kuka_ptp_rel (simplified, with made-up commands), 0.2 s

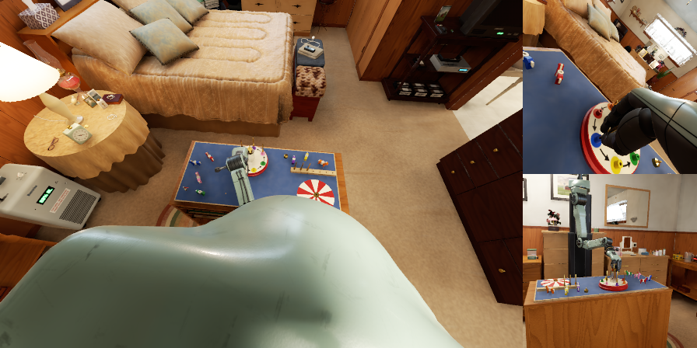R joints -38 5 97 -13 -63 13, 515 319 862, 10 -4 -99, 90 44 7, 0, tips 19 46 148, 31 63 150, 8 68 149, -13 52 67. Torso joints 732. Base. Head 21 62. Camera 69 24 1696, 45 17 -88, 37 -93 0

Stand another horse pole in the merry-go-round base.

PTP_REL {A1 0.05, A2 0.03, A3 -0.09, A4 0.03, A5 0.06, A6 -0.04}
